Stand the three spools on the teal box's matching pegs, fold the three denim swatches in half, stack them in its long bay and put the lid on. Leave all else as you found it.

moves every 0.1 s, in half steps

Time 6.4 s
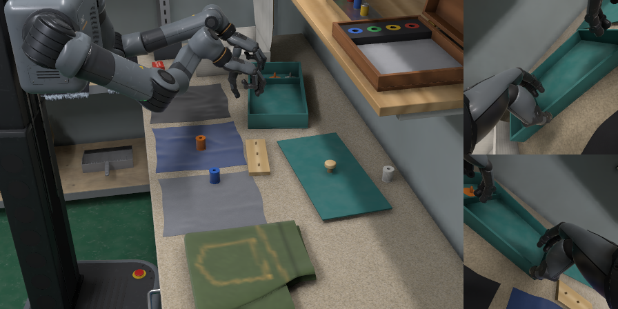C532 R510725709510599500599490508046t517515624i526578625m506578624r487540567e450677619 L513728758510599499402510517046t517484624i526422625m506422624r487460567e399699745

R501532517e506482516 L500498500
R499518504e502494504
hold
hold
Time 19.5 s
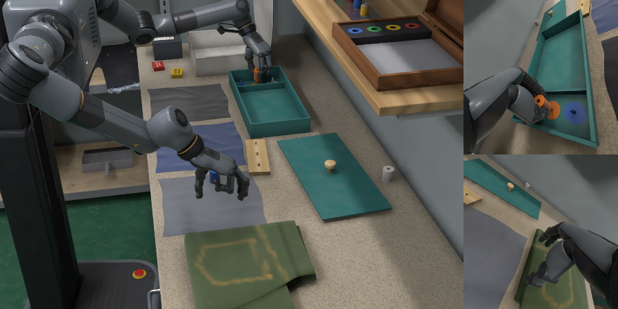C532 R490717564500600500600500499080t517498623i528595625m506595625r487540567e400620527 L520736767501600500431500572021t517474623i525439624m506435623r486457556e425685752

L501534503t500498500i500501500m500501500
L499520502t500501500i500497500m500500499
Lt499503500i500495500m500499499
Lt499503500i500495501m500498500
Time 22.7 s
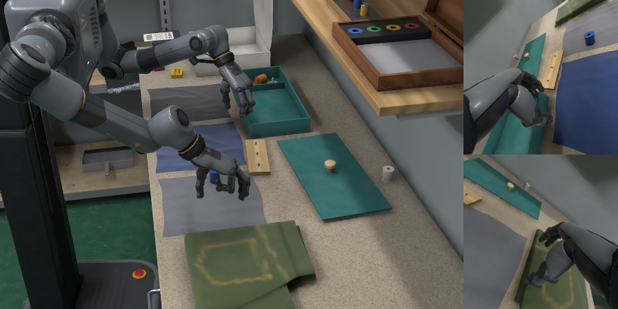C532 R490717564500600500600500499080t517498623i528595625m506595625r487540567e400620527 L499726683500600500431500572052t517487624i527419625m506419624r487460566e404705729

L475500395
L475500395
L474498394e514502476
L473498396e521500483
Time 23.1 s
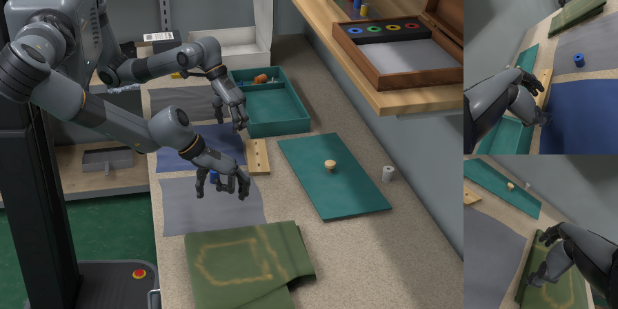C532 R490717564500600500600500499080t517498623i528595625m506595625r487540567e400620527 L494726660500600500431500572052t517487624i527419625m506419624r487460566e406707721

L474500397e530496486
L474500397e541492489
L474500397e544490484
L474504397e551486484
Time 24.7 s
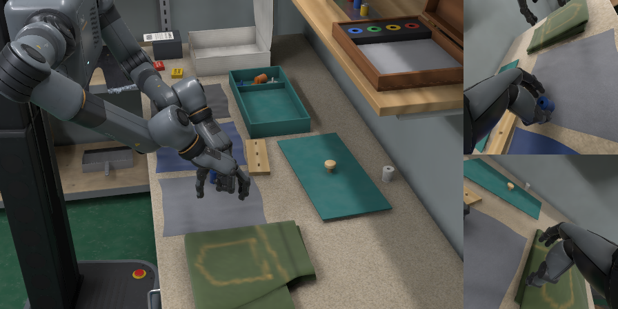C532 R490717564500600500600500499080t517498623i528595625m506595625r487540567e400620527 L483738621500600501431500572042t517482624i526424625m506424624r487460566e423702717

Lt500496500i500505500m500505500
Lt500496500i500505500m500505500
Lt500495500i500505500m500504500
Lt500495500i500505500m500505500
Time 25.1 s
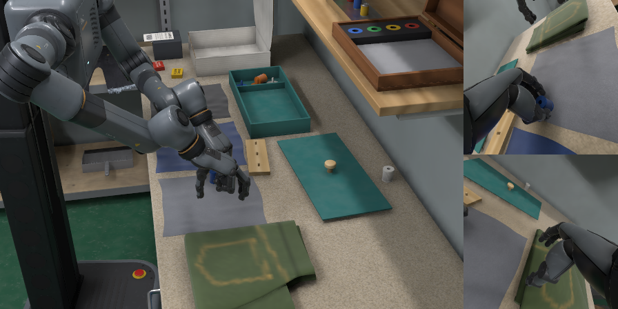C532 R490717564500600500600500499080t517498623i528595625m506595625r487540567e400620527 L484740621500600500431500572030t517477624i526431625m506431624r487460566e423702717

Lt500495500i500505500m500505500
Lt500500499i500505500m500505500
Lt500498499i500501500m500501500
L499496502t500491498i500502499m500501499r500500499
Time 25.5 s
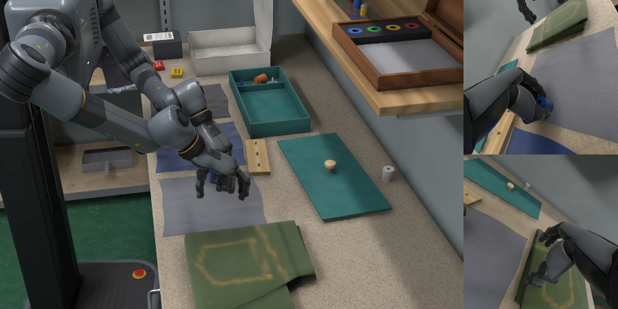C532 R490717564500600500600500499080t517498623i528595625m506595625r487540567e400620527 L484740621500600500431500572025t517476624i525435625m506435625r487460566e423702717

L499476502t501485497i500504498m500503498r500500497
L501454503t501486497i500506498m500505498
L505430515m500507498r500500497
L506422535i499507499r500500497
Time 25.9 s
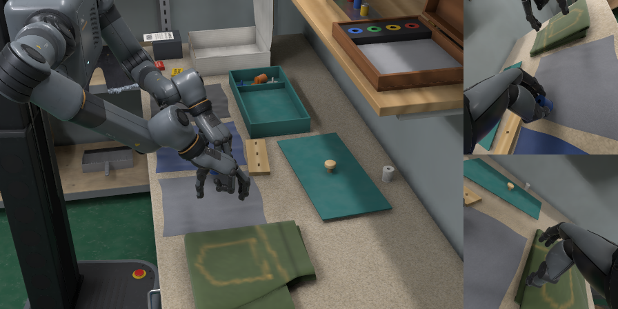C532 R490717564500600500600500499080t517498623i528595625m506595625r487540567e400620527 L484731623500600500431500572022t517472623i525434624m506433624r487460563e425702718

L509444566r500500497
L513472593r500500497
L516490606
L518496610500500500500t502487497r500499497
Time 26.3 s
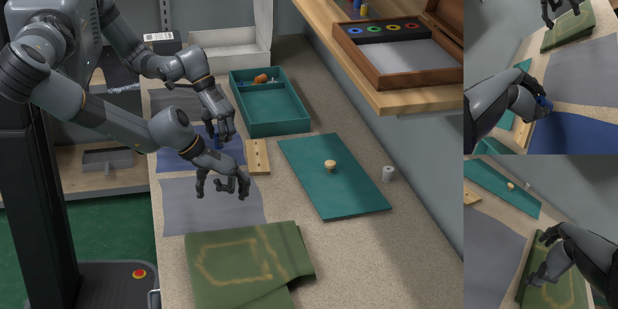C532 R490717564500600500600500499080t517498623i528595625m506595625r487540567e400620527 L487723641500600500431500572022t517473623i525435625m506434624r487460560e422700730

L517498609
L516498606
L518500607r500499499
L518500607
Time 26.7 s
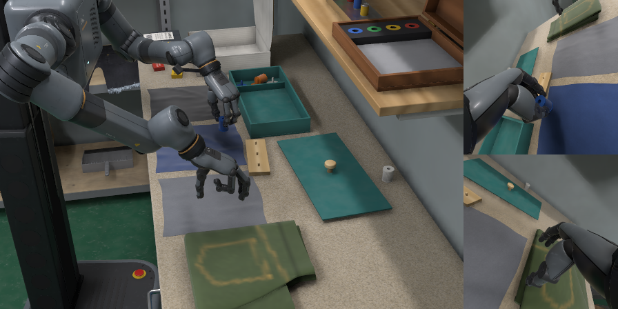C532 R490717564500600500600500499080t517498623i528595625m506595625r487540567e400620527 L490722665500600500431500572022t517473624i525435625m506434624r487459557e414695746

L516500606
L517498609
L517498609
L517500609
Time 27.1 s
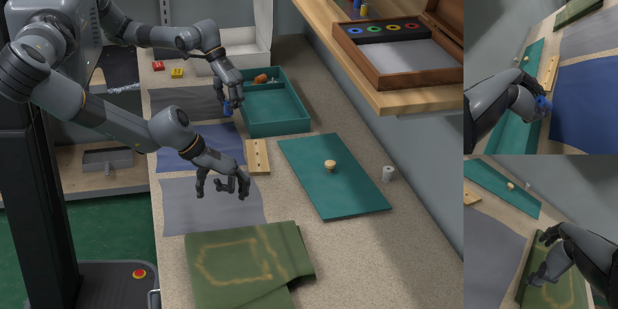C532 R490717564500600500600500499080t517498623i528595625m506595625r487540567e400620527 L494722689500600500431501572022t517473624i525435625m506434624r487458557e407687759

L516500606
L518500607
L518500607
L516498606502500501500
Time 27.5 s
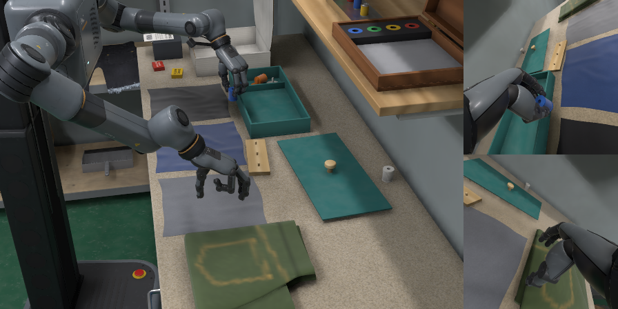C532 R490717564500600500600500499080t517498623i528595625m506595625r487540567e400620527 L498722712500600500431501572022t517473624i525435625m506434624r487458557e401679767

L517498609
L518500607
L518500607
L515498608
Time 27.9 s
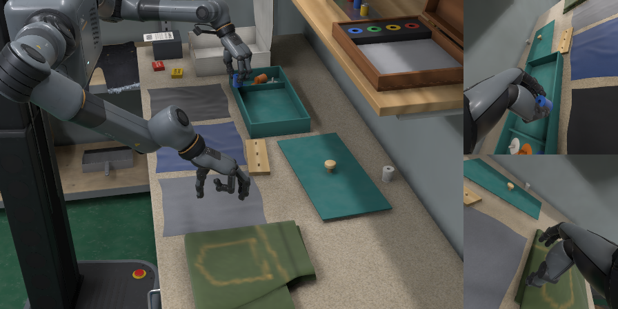C532 R490717564500600500600500499080t517498623i528595625m506595625r487540567e400620527 L502722736500600500431500572022t517473624i525435625m506434624r487458557e399673771

L517498609
L517500605
L515508594
L512518580
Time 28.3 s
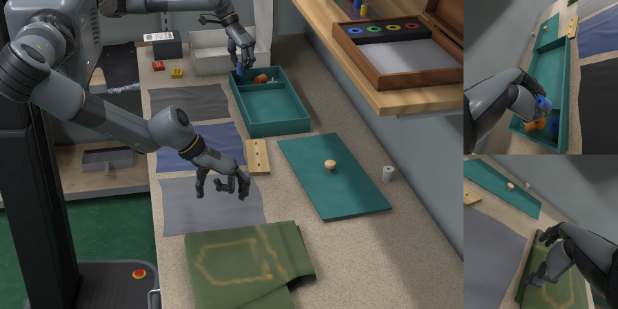C532 R490717564500600500600500499080t517498623i528595625m506595625r487540567e400620527 L505722757500600500431500572022t517473624i525435625m506434624r487458557e402670773

L507530548
L504538519
L501526503
hold
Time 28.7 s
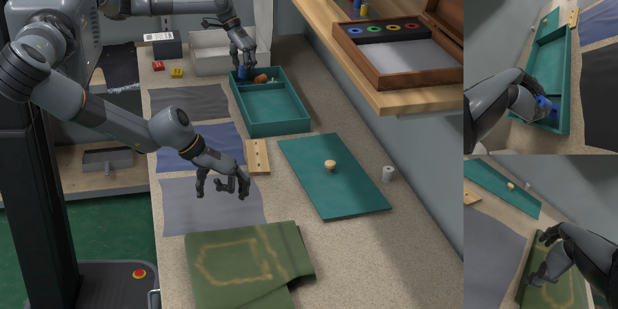C532 R491717564500600500600500499080t517498623i528595625m506595625r487540567e400620527 L506729765500600500431500572022t517473624i525435625m506434624r487458557e405672771

hold
hold
L499508502
L499518504
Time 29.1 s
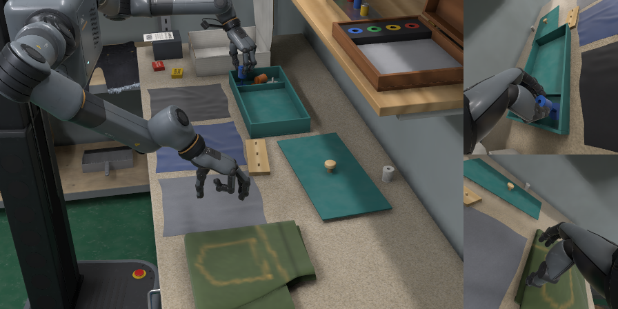C532 R490717564500600500600500499080t517498623i528595625m506595625r487540567e400620527 L506729765500600500431500572022t517473624i525435625m506434624r487458557e405672771

L498522503
L499522502
L499526502
L500526500
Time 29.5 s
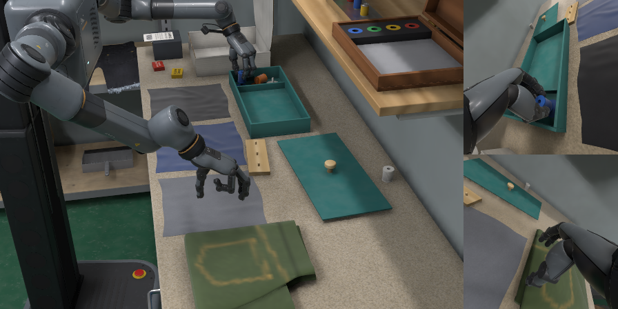C532 R490717564500600500600500499080t517498623i528595625m506595625r487540567e400620527 L506735766500600500431500572022t517473624i525435625m506434625r487458557e405674770

L500524500
L500520500t502491498i500505498m500505498r500499500
L501512498t500497499i500502499m500502499
L500506500t500501500i500499500m500499500r500501500
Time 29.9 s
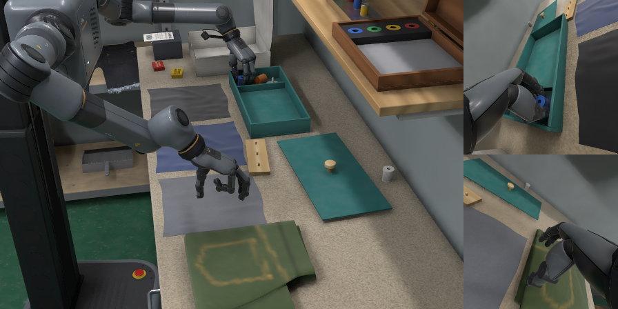C532 R490717564500600500600500499080t517498623i528595625m506595625r487540567e400620527 L506739766500600500431500572023t517474624i525435624m506434624r486458557e406675769

Li500498501r500501500
R500500500 Lt500501500i500497500m500497500
Lt500502500i500497500m500497500
Lt500505500i501493500m500494500r500500502
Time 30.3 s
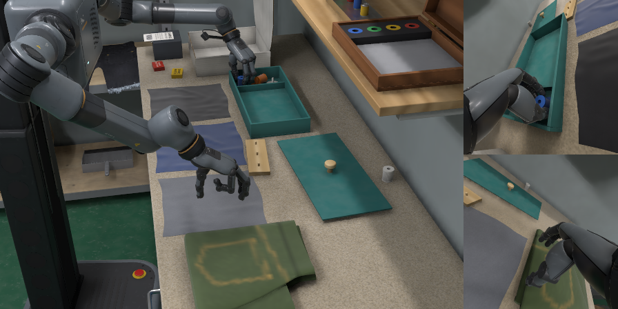C532 R490717564500600500600500499080t517498623i528595625m506595625r487540567e400620527 L506740766500600500431500572028t517476624i525432625m506431624r487458557e406676769

Lt500505500r500501505
Lt500503500m500497500r500502506
L500496500i500499500r500501506
L500478500r500500505
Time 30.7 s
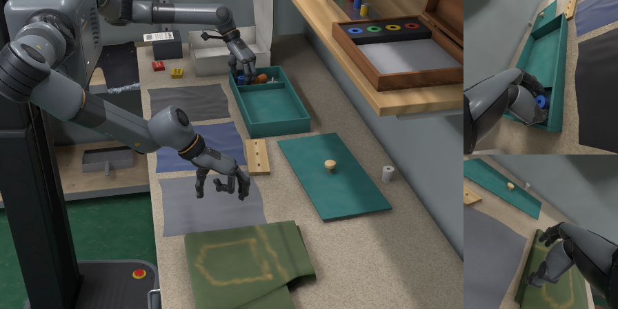C532 R490717564500600500600500499080t517498623i528595625m506595625r487540567e400620527 L506740766500600500431500572037t517480624i526426625m506427624r487460562e406676769

L501456498
L508438488
L515430474t500502500i500498500m500498500
L531438449501500498500t500507500i501493500m500492500
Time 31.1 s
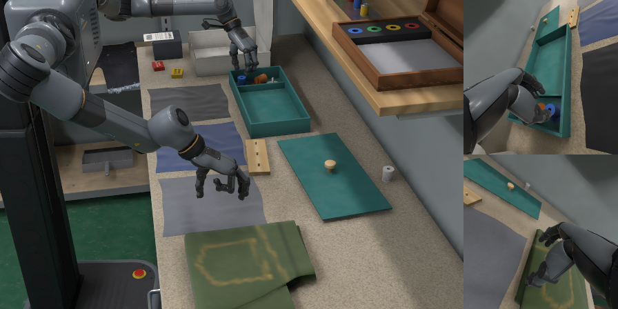C532 R490717564500600500600500499080t517498623i528595625m506595625r487540567e400620527 L507727763500600500431500572038t517480624i526426625m506426624r487460566e405672771

L544454429503500495500t500507500
L549478415508500491500
L550494409509498489500
L550502409510498488500
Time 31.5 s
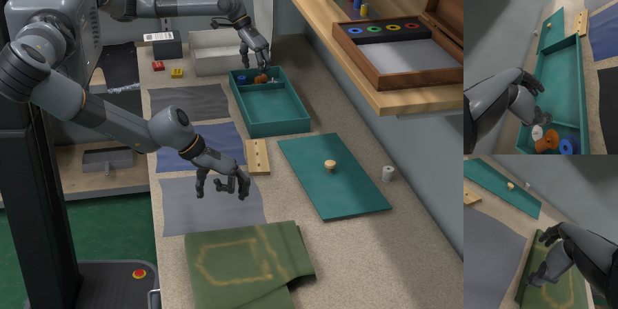C532 R490717564500600500600500499080t517498623i528595625m506595625r487540567e400620527 L518721746505600506430500571051t517487624i527420625m506419624r487460566e412673769

L550506409510498488500
L550508409510498488500
L552506407512500486500
L552506407512500486500
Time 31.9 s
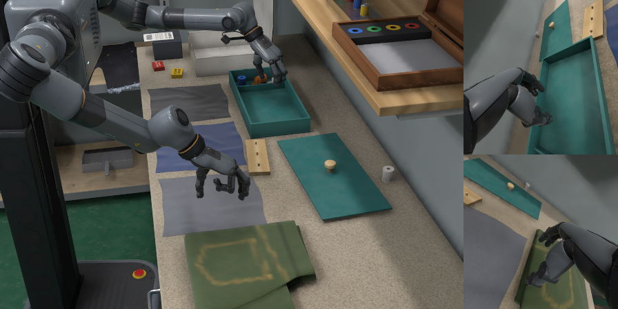C532 R490717564500600500600500499080t517498623i528595625m506595625r487540567e400620527 L528722729513598513429500571051t517487624i527420625m506419624r487460566e422678761

L550508406510498488500
L549508408512498489500
L550508409513498487500
L552508407512498486500
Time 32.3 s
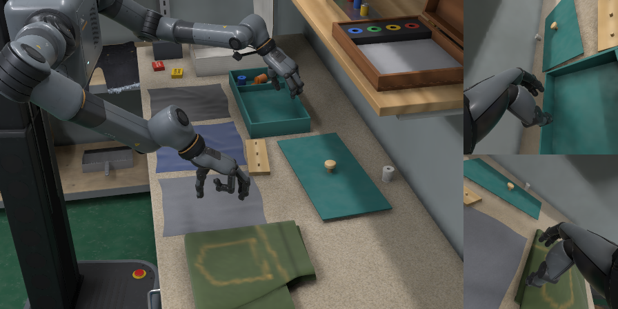C532 R490717564500600500600500499080t517498623i528595625m506595625r487540567e400620527 L540723709521595522428500570051t517487624i527420625m506419624r487460566e433683749

L552508407510500488500
L550508409512500489500
L546508415512498489500
L535508432509498489500
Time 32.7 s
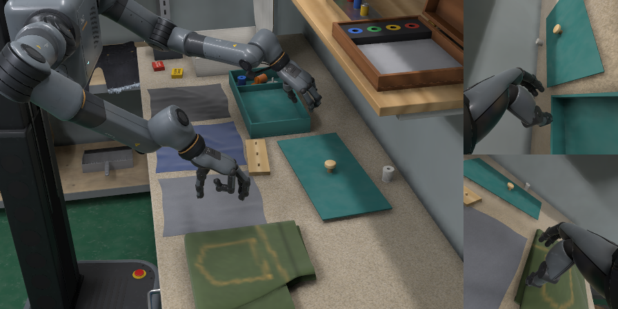C532 R490717564500600500600500499080t517498623i528595625m506595625r487540567e400620527 L552725687529590531428500569051t517487624i527420625m506419624r487460566e444684732

L525506454507500493500
L513504477
hold
hold
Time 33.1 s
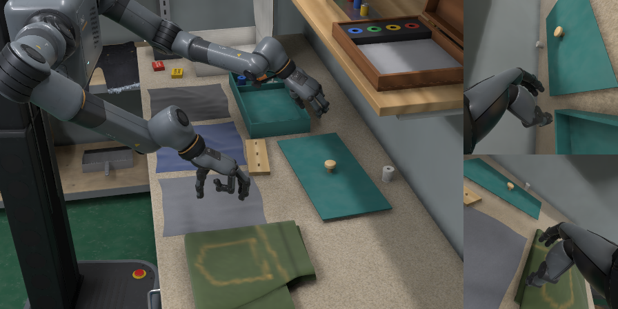C532 R490717564500600500600500499080t517498623i528595625m506595625r487540567e400620527 L556725680532588534427499569051t517487624i527419625m506419624r487460566e447683726

hold
hold
hold
B503500496
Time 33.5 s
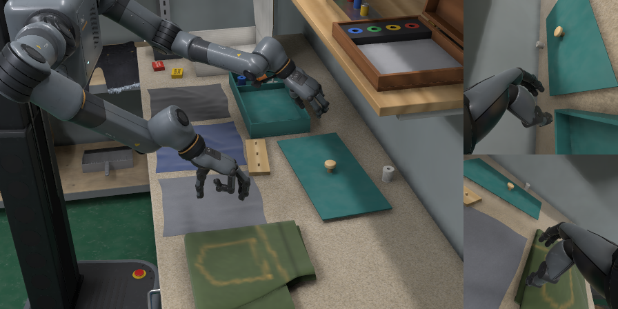C532 R490717564500600500600500499080t517498623i528595625m506595625r487540567e400620527 L556725680532588534428500569051t517487624i527419625m506419624r487460566e447684726

B512500483
B525499465
R505504496 L506504494 B536498449
B543498440
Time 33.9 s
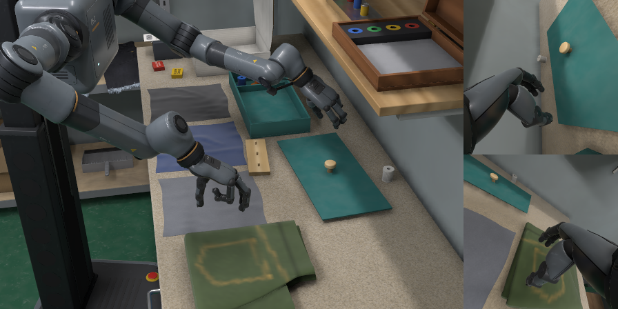C532 R491716550500600499599500487080t517498623i528595625m506595625r487540567e398620524 L570725658536588530436500577052t517487624i527419625m506419624r487460566e463684719

R503504495 L504504493 B547497437
B546497439
B540498446
B531499460
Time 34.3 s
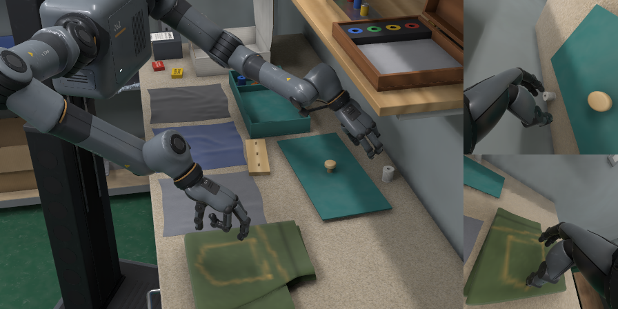C532 R490717529500600500595500470080t517498623i528595625m506595625r487540567e393620520 L587726620541588524451499587052t517487624i527419625m506419624r487460566e494683699

L498496503 B519499476
hold
R497496505 L496494509
hold
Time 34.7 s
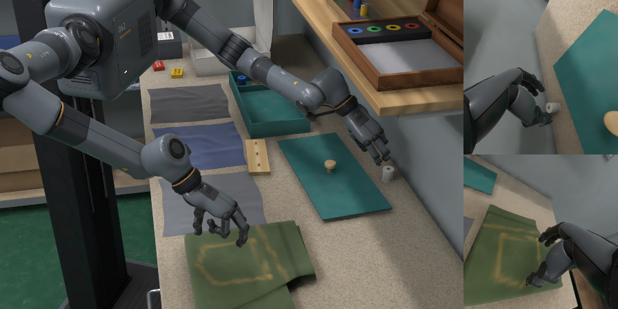C532 R490717526500600500594500467080t517498623i528595625m506595625r487540567e392620519 L589726615541588523453499588052t517487624i527419625m506419624r487460566e500683693

hold
L502504497
hold
R500500500
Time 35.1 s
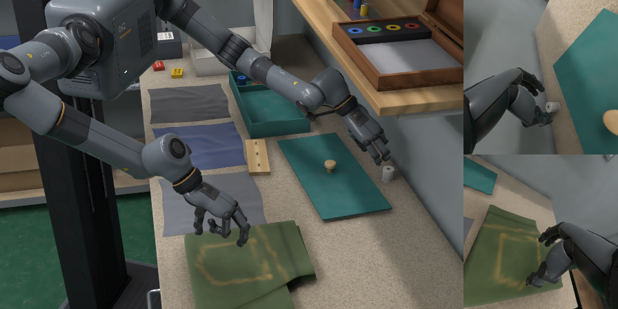C532 R490717526500600500595500467080t517498623i528595625m506595625r487540567e392620519 L589726615541588522453500588052t517487624i527419625m506419624r487460566e500684694

hold
hold
hold
L490500519500498500500t500494500i500504500m500504500
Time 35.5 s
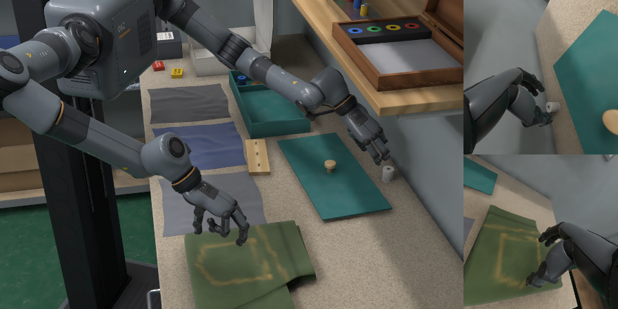C532 R490717526500600500594500467080t517498623i528595625m506595625r487540567e392620519 L588725616541588522453500588051t517487624i527420625m506419624r487460566e500683694

L479498543500496500500i500505500m500505500
L466494571500492500500m500505500
L457492587499490502500t500496500m500501500
L453494593499490502500t500490498i500505499m500504499r500500498
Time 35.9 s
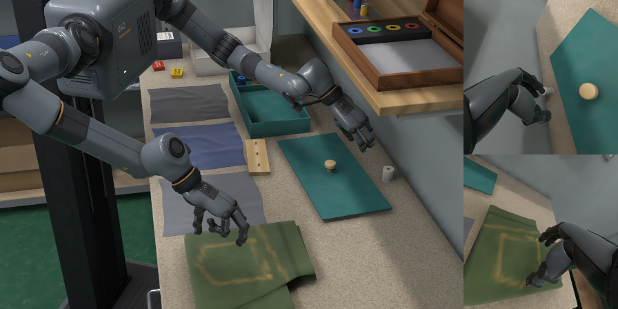C532 R490717526500600500594500467080t517498623i528595625m506595625r487540567e392620519 L582724629540589524449500586041t517481624i526424625m506424624r487460566e494688707

L451494597499490502500t500501500i500501500m500501500r500500501
L449494596501490503500t500503500r500500501
L451494597501490503500i500498500
L452494595501490503500
